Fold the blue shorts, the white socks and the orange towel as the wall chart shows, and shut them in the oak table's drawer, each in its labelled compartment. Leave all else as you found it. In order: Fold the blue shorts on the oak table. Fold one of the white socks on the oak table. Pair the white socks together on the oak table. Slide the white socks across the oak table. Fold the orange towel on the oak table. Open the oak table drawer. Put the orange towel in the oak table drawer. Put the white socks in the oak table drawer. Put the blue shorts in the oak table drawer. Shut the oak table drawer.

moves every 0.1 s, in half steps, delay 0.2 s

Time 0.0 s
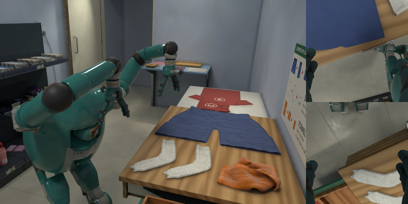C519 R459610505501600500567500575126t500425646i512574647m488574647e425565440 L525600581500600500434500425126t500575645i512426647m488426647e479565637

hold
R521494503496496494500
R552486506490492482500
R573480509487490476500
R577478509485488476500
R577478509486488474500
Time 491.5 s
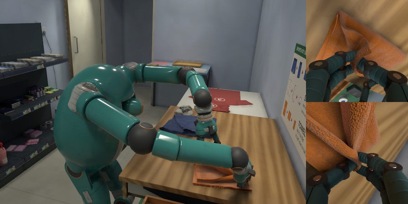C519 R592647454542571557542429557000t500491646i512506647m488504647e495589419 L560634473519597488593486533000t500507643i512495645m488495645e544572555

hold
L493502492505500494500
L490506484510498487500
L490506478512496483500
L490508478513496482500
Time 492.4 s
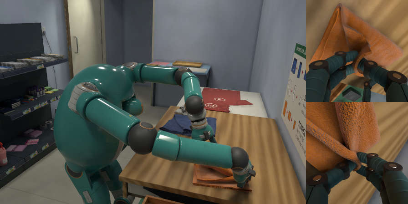C519 R592647453542571557542429557000t500491646i512506647m488504647e495589419 L558636468534594499589469533000t500506643i512495645m488495645e538571544

L493512481509496484500
L494514484510496487500
L494514484510498487500
L494516484508498488500
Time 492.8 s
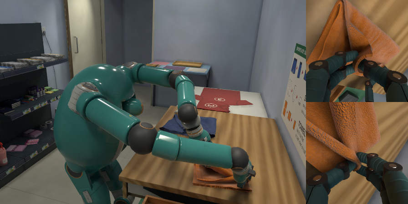C519 R592647453542571557542429557000t500491646i512506647m488504647e495589419 L557638464544589509584456532000t500506643i512495644m488495645e530572534

L494516484508498488500
L496516485508496488500
L494516484508496488500
L494514484509498489500
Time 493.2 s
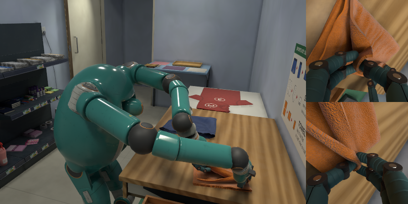C519 R592647453542571557542429557000t500491646i512506647m488504647e495589419 L556642461551584515579447531000t500506643i512495644m488495645e522576526

L495512487506500492500
L495512491502500495500
L499512493502498495500
L497512492
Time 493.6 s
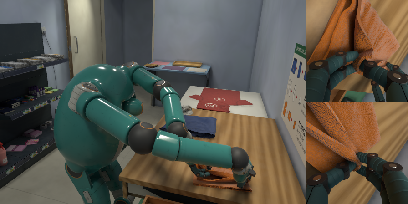C519 R592647453542571557542429557000t500491646i512506647m488504647e495589419 L555644459557580521574440529000t500506643i512495644m488495645e512582519

L493510490502500496500
L496508494
L499506497e488516497
L500502500501500498500e498512499
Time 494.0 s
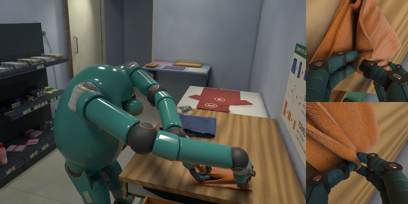C519 R592647453542571557542429557000t500491646i512506647m488504647e495589419 L554647457559577523572437529000t500506643i512495644m488495645e505586516

hold
hold
hold
hold
